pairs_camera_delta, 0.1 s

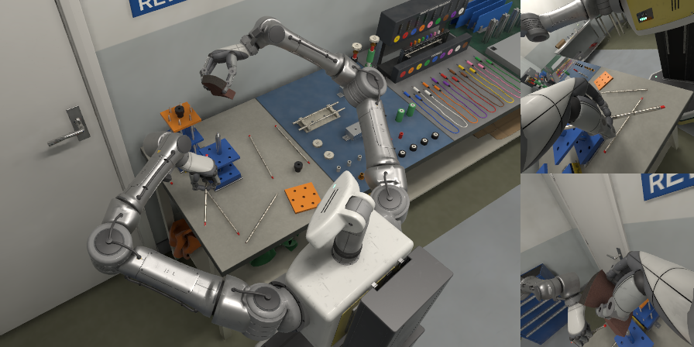R -136 -260 1425, -27 96 -4, -95 -26 19, 37, tips 13 19 135, 25 73 136, 7 71 136, -11 71 132. L -172 47 1511, -1 63 78, -99 13 -11, 0, tips 18 -43 123, 21 -59 124, 7 -47 74, -11 -45 66. Base. Camera 1362, 1 -63 -78

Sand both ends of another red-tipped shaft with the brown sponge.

R: position x=+0 y=+0 z=+0 grip=-15 thumb thumb_x=+1 thumb_y=+9 thumb_z=+0 index index_x=+0 index_y=-3 index_z=-1 middle middle_x=+0 middle_y=-3 middle_z=-1 ring ring_x=+0 ring_y=-3 ring_z=-1 | L: position x=-2 y=-39 z=-24 rotation rx=+4.3 ry=+5.0 rz=+7.0 grip=+1 thumb thumb_x=+1 thumb_y=-12 thumb_z=-5 index index_x=+1 index_y=+13 index_z=-7 middle middle_x=+0 middle_y=+0 middle_z=+0 ring ring_x=+0 ring_y=+0 ring_z=+0 | base forward=+0 left=+0 turn_left=+0.0
